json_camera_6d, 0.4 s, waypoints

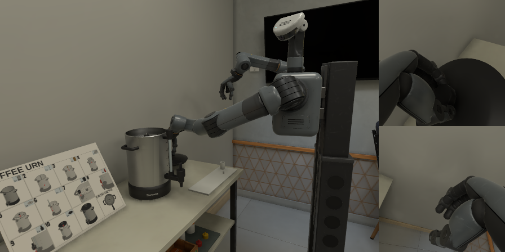R 227 -173 1507, 3 98 21, -66 -14 74, 30, tips 16 23 124, 26 70 125, 6 70 125, -13 40 66. L -108 152 1454, 3 98 20, 63 14 -76, 33, tips 17 -21 123, 26 -71 125, 6 -71 124, -13 -40 59. Base. Camera 539, -3 -98 -20
{"right": {"position": [0.227, -0.173, 1.507], "rotation": [-0.754, 0.157, -0.638, -0.656, -0.138, 0.742], "gripper": 0.030, "thumb": [0.016, 0.023, 0.124], "index": [0.026, 0.070, 0.125], "middle": [0.006, 0.070, 0.125], "ring": [-0.013, 0.040, 0.066]}, "left": {"position": [-0.108, 0.152, 1.454], "rotation": [0.774, -0.149, 0.615, 0.633, 0.137, -0.762], "gripper": 0.033, "thumb": [0.017, -0.021, 0.123], "index": [0.026, -0.071, 0.125], "middle": [0.006, -0.071, 0.124], "ring": [-0.013, -0.040, 0.059]}, "base": [0.000, 0.000, 0.000]}

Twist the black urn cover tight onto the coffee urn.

{"right": {"position": [0.227, -0.173, 1.507], "rotation": [-0.754, 0.158, -0.638, -0.656, -0.139, 0.741], "gripper": 0.031, "thumb": [0.017, 0.023, 0.123], "index": [0.026, 0.070, 0.125], "middle": [0.006, 0.069, 0.125], "ring": [-0.013, 0.040, 0.066]}, "left": {"position": [-0.105, 0.045, 1.424], "rotation": [0.677, -0.166, 0.717, 0.735, 0.116, -0.668], "gripper": 0.018, "thumb": [0.020, -0.049, 0.115], "index": [0.025, -0.056, 0.121], "middle": [0.006, -0.056, 0.119], "ring": [-0.013, -0.041, 0.058]}, "base": [0.000, 0.000, 0.000]}
